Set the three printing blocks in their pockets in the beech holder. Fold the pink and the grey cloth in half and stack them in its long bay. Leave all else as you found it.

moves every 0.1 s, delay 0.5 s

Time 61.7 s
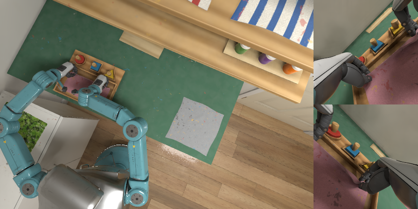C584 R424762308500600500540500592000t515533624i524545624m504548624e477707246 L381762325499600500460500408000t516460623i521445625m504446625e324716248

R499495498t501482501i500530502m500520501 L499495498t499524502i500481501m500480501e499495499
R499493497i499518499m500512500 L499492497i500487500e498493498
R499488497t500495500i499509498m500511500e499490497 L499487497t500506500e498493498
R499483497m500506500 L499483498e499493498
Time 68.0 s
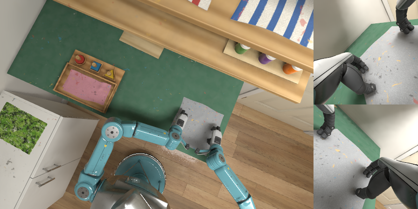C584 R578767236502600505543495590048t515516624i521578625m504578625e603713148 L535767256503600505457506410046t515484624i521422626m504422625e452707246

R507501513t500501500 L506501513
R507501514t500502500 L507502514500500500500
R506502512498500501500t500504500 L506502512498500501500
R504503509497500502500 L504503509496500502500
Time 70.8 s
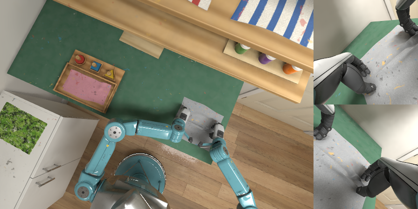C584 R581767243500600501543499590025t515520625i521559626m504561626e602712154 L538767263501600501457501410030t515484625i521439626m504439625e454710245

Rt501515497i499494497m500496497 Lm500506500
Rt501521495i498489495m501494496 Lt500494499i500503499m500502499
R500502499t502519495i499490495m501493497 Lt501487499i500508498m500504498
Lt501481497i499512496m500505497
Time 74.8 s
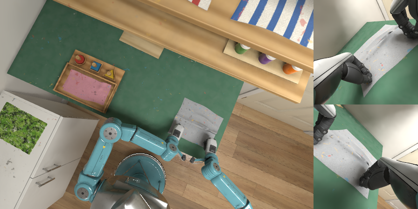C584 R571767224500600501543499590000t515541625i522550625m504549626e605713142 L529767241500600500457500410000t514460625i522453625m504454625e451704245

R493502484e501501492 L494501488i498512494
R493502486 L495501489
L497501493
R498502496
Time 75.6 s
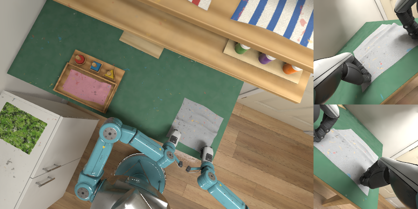C584 R565768213500600501543499590000t515545624i522550626m505545625e605713136 L525768233500600500457501410000t512459625i517453624m504453625e452703245

R500497499t501502498i499500500m499508501 L500497499t504493497i502502500m499493501
R500493499t500481501i498517501m499523501 L500493499t503513500i502485503m499476504
R500490500t500476502i498526502m499529502 L500490500t504518500i502473502m499473502
R501491502t500474501i499524499m500519500 L500490502t503522500i501471501m501479499
R504492507i499515499m500513500 L502491506t501515500i502481498m501489498
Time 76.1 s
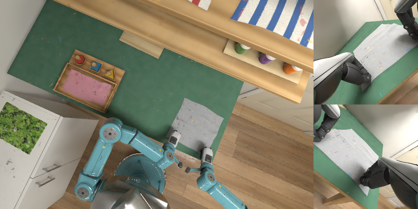C584 R565768212500600501543500590000t515545624i522550626m505545625e605713136 L525768233500600500457500410000t512459625i518453624m504453625e451703245

R507493512501500499500m500506499 L505493511e498495499
R509494517 L507494516501500499500
R511494520501500499500 L508495519502500499500
R512495521501500499500 L508496521502500499500
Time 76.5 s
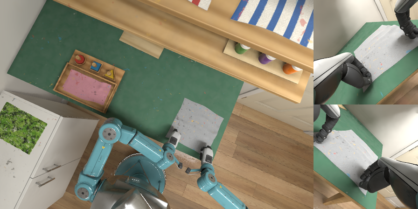C584 R565765212500600500543500590027t515527625i522568627m504569626e605712136 L525765233500600500457500410024t515473625i519436628m503430627e451701245

R511495521502500499500 L509495521
R511495520 L509495521501500499500
R511495520502500500500 L509495521502500499500
R511495520502500500500 L509495521
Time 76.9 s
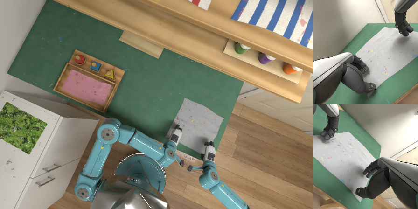C584 R568762218501600501543499590047t515516624i521578626m504577625e605711139 L527761238500600501457501410046t515484625i521423626m504423626e450700245

R510496518502500499500e498496508 L508495518502500499500e500498499
R506497511 L504497510
hold
L500501500500500500500
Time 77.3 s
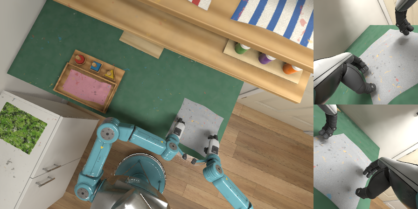C584 R573759227501600503543497590047t515516624i521578626m504578625e604710143 L531759247501600503457503410046t515484625i521423626m504422626e450701245

L500501500
R500503500 L500503501
R501510501500501500500 L502509503500501500500
R503517502500502500500 L504516506500502500500
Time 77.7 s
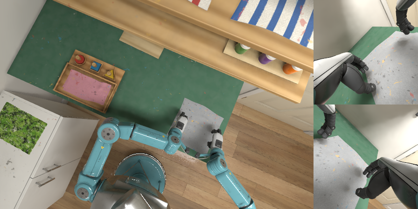C584 R576758233502600505543495590047t515516624i521578626m504578625e603709145 L533758253502600505457505410046t515484625i521423626m504422626e450701245

R503518503500502500500 L505518506500502500500
R502516502500502500500 L504516505500502500500
R501511501 L502511502
R500508500 L500508501
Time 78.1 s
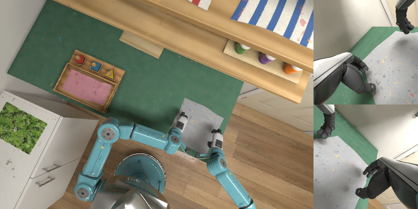C584 R576759233502600505543495590047t515516624i521578626m504578625e603710145 L533759253502600505457505410046t515484625i521423626m504422626e450702245

hold
hold
L500500500
hold
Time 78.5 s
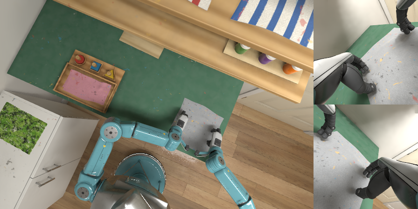C584 R577766234502600505546495589047t515516624i521578626m504578625e604713147 L535766255502600505454505411046t515484625i521423626m504422626e451706246

hold
R500501500 L500501500
R500502500 L500502500
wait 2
R502502505 L502501505t500501500
R505502510 L505502509
R507502513 L507502513
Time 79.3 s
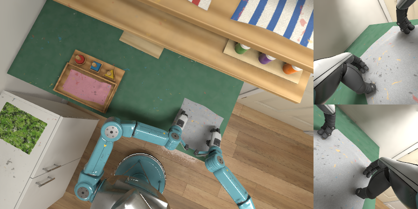C584 R577767234502600505546495589047t515516624i521578626m504578625e604713147 L535767256502600505454505411046t515484625i521423626m504422626e451707246

R508502514500500500500t501503500 L507502514
R507502512498500501500t501505500e497495509 L506502512498500501500t500496500
R505503509497500502500e497495509 L505503509497500502500t500495499e504502498
R503503506498500501500t501506500e498499506 L503502505497500501500t500494499e503498498
Rt501506500 L502502503t501496500i500501500m500501500e501499499
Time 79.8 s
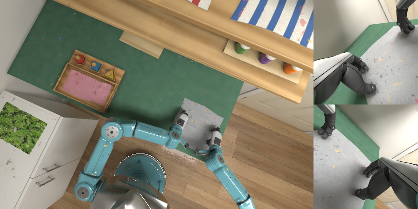C584 R578767236502600504546495589050t514512624i521578626m504578625e603713149 L536767258502600504454505411050t515488625i521423626m504422626e452708246

Rt501507500 Lt501495500i500505500m500503500
Rt501507500 Lt501494500i500506500m500503500
Lt500496500
Rt501507499 Lm500503500
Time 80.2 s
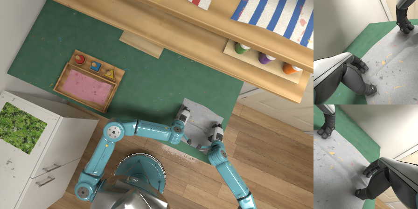C584 R581767240500600501546499589050t515513625i521578626m504578625e602712152 L538768262500600501454501411049t515487624i521423626m504423625e454709245

hold
Lm500502500
hold
Rt501505500i500498500
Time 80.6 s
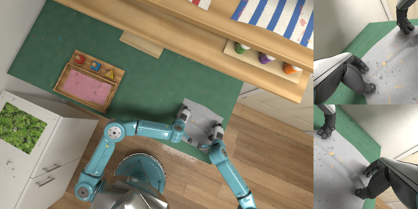C584 R581767240500600501546499589048t515514625i521577626m504578625e602712152 L539768262501600500454501411040t515482624i521427626m504426625e454709245

R500502500499500500500t500505500i500494499m500496500 L499502500t501493499i500505499m500503499
R500502499 L499502499499500501500t501486498i500509498m500505499
R500502498499500500500t500499500i500495500m500496500 L499502498t501480496i500512497m500506498
R499502497i500496500m500496500 L499502498t501483496i500510498m500506499
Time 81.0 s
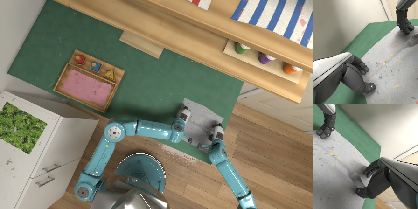C584 R581767240500600501546499589045t515518624i521577626m504578625e602712152 L539768262501600500454501411038t515482624i521428626m504429625e454709245

R499502496i500496500m500496500 L498501497t501489497i499507498m500506499
R499502496i500495500m500495500 L498500496t500494498i499505499m500506499
R499502496i500495500m500495500 L499500497t500496499i500504499m500505499
R498502496i500495500m500495500 L499500498t500497500i500504500m500505500
R498503496i500496499m500495500 L499500497t500497500
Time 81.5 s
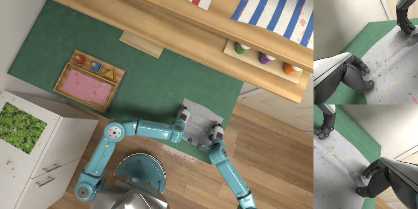C584 R580767240500600500546500589039t516519624i521572625m504574625e602712152 L538768262500600499454499411016t516467622i521439623m504433624e454709245

R498503496i500498499m500495500 L499500497t500496500i500504500m500504500
R498503496499500501500m500495500 L498501497t500495499i500505499m500505499
R498502496m500495500 L498501497
R498503496t500506500i500498500m500498500 L498501497t501494498i500506498m500505499
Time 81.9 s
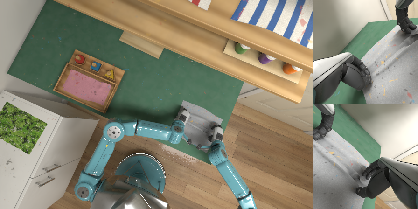C584 R580767239500600500546500589037t515518624i521570626m504568625e602712151 L538768260500600499454499411001t516459620i521445622m504439623e453708246

R498503496t500513498i499493499m500497498 L499501497
R498503495t500502500i500501500m500499499 L499501497m500504499
R498503495t500503501i500497501 L498501497t501493498i499506498m500504499
Rt500502501m500501501
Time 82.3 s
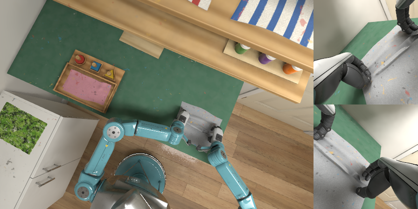C584 R579767238500600500546500589034t515518624i521568625m504565626e603712151 L537768259500600500454500411000t516457620i521447623m504443623e453708246

Rt500504500i500496500 L499501499i499507498
Rt500506500i500492499 Lt501492498m501505499
Rt500505500i500497499 Lt501492497
Rt500505500 Lt501491497i500508497
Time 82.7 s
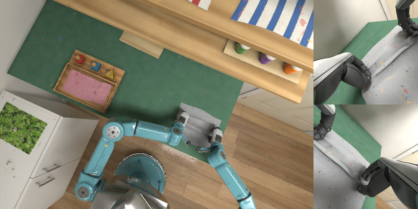C584 R579768236500600500546500589025t515525624i521566625m504564625e603712150 L537768258500600500454500411000t516457621i521448623m504445624e453708246

Rt500505500 Lm500506498
Rt499500500i500499500
R500500499t499494500i500503500m500502500 L500499499i499508497
R500496499t499493499 L500495499t501490496
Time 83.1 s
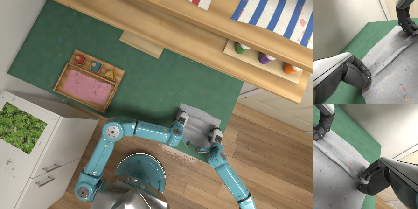C584 R579767236500600500546500589019t516530624i521564626m504564626e603712150 L536768258500600500454500411000t515457622i521448624m504445624e452708246

R501489501 L501489501i499509497
R502484503t500499500 L502484504m500505498
R503484508 L504484508502500499500t501489496
R506487513 L506486513505500498500i499509496m500505498
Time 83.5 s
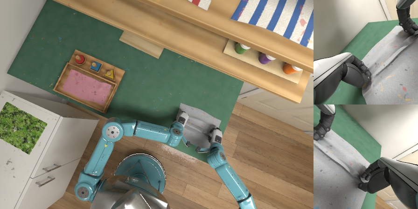C584 R578767236500600500546500589019t515531625i521564626m504565626e603712150 L536768258500600500454499411000t515457622i521449624m504446625e452708246

R509492520 L507492519508500496500
R511497527e493496519 L509498524511500494500t502488496m501506498e500500500
R510504525 L508505523511500494500e500504501
R508510518501500499500 L506509517508500495500i499509496e502506501
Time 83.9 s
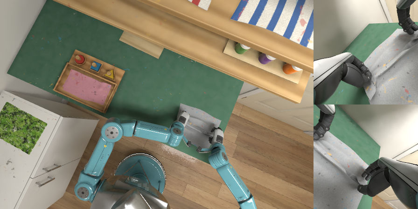C584 R579762237499600500546501589025t515526624i521566625m504567626e602710150 L537762259500600500454500411000t515457622i521449624m504447625e452706245

R505515509 L503513510505500497500
R502516504 L501516504t502487495
R500514501 L500515501m500507497
R500510500 L500511500
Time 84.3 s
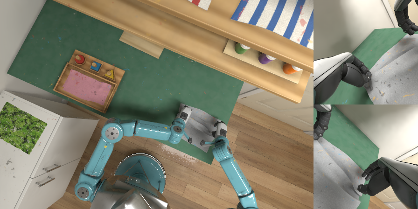C584 R583760247499600499546501589025t515527624i521566625m504567626e600709157 L540761269507599514455516412000t515457623i521450624m504447625e453706245

R500506499 L500507500i498509496
hold
Li498510496
Rm500499500
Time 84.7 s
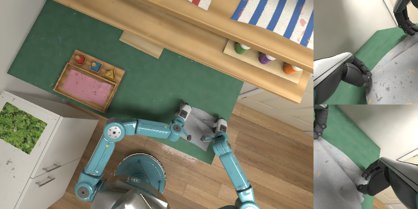C584 R584766250500600500546500589025t515527624i521566625m504567626e599712159 L541766272509598519455521413000t516457623i522450624m504447626e453709246

Rt501500500 Lt502487495
R503502504 L502502506
R506502510 L505502513
R508502515m501500500 L508503518
R509502516t500503499 L509503519
R510502516 L509503519
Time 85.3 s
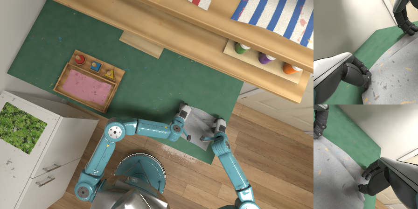C584 R584767250500600500546500589025t515527624i521566625m504567625e600712159 L542767271510598519455521413000t515457623i521450625m504447626e454710246

R510502515t500504499m500501500 L509502519
R509502515 L509502519
R509502515 L509502519
R509502516t499502500m499502500 L509502519e510516496
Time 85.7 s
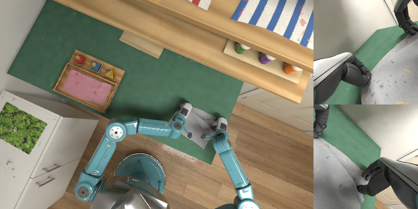C584 R586767254500600500546500589026t515525625i521566625m504565625e598713163 L544767276510598519455521413000t515457623i521450625m504447626e456712245

R509502516i500503501m499502501e493500513 L509502519e511519495
R510502516e492499512 L508502519e513517493
R510502515 L509502520e516514489
R507502511i500503500 L506502514e513510491
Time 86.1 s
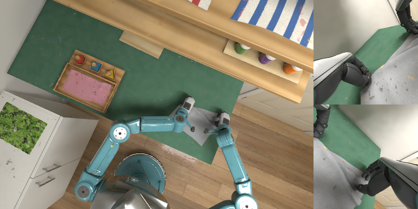C584 R590768260500600500546500589022t516528624i521565625m505565625e596714167 L547768284509598518455521413000t515457623i521450625m504447626e460715243

L503502507e505505496
Rt499500501i500504501m500502501
Rt499500500
hold
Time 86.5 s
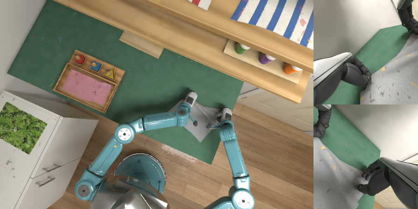C584 R594767266500600500546500589022t515528624i521565625m504566625e592714173 L551767291509598518455521413000t515457623i521450625m504448626e466722240

Rt500499500
Rm500502500
R501499501t500492500i500508500m500509500 L500500501
R501493501t500485500i500515500m501516500 L499498501
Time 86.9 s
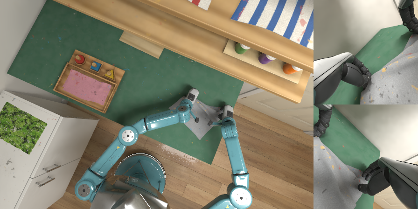C584 R595767268500600500546500589023t515529624i521567626m504566625e592714174 L552767294510598519455521413000t515457623i521450625m504448626e467723239

R500489500i500516499 L499497501499504500500
R499487499t500494500i500506500m500504500 L500497500499509501500
R495489496501503500500i500498500m500498500 L500498500498513502500
R490492493501508500500 L500500500497516502500
R486494490501511499500i500497500 L500500501497517502500
R484494489501512499500 L500500501497516502500
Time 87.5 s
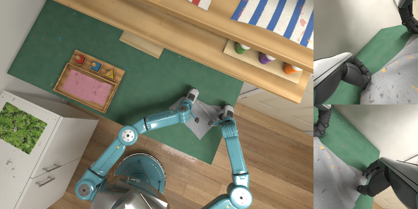C584 R595766268500600500546500589044t515518625i521578626m504578626e592713174 L552767294509598518454521413000t515457623i521450625m504448626e466723240

R484495488501511499500 L501500500498511501500
R484494488501511499500
R484495488501512499500 L500500500500501500500
R484495488501512499500e495489503
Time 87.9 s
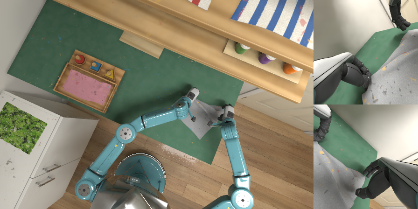C584 R592761266500600501552499585048t515515625i521579626m504578625e592710172 L552766294510599513437517424000t515457623i521449625m504448626e464724242

R488496492501508499500
hold
hold
R500501500
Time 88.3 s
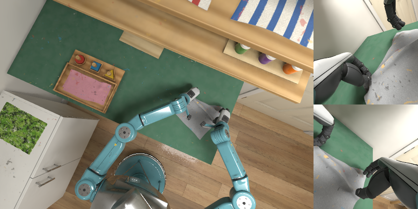C584 R585759261502600503566496575048t515515625i521578626m505578625e592708171 L552766294510599510428514432000t515457623i521449625m504448626e464724241

hold
R500506500
R500515500
R500519500
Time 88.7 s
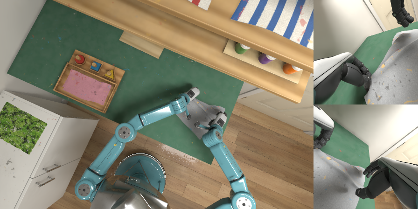C584 R582757258504600504573494568048t515515625i521578626m505578625e591705172 L552766294510599510428514432000t515457623i521449625m504448626e464724241

R500517500
R500514500
R500510500
R500506500
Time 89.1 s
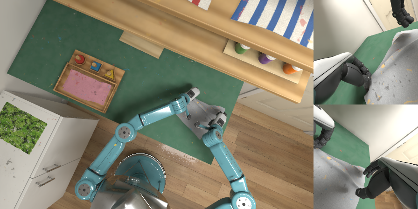C584 R581758258504600504573494568048t515515625i521578626m505578625e591706172 L552766294510599510428514432000t515457623i521449625m504448626e464724241

hold
R500501500
hold
hold
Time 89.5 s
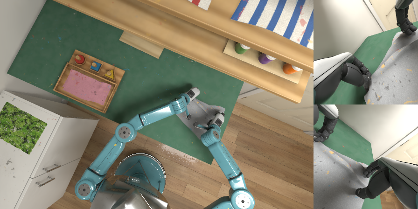C584 R581766258504600504573494568048t515515625i521578626m505578625e592710173 L552766294510599510428514432000t515457623i521449625m504448626e464724241

hold
R500502500
Rt501501500
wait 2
R503502503
R506502506
R509502508
R510502508500500500500
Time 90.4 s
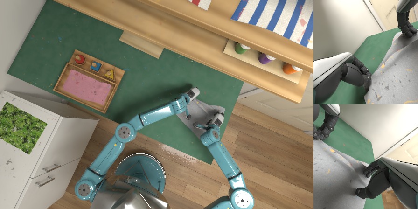C584 R581767258504600504573495568047t515516624i521578626m505578625e592710173 L552766294510599510428514432000t515457623i521449625m504448626e464724241

R509502507498500501500t501505500
R507503506497500503500t501504500i500499500
Rt500507499i500496499m500498499
Rt500511499i500493499m500496499
R501501501t500509499
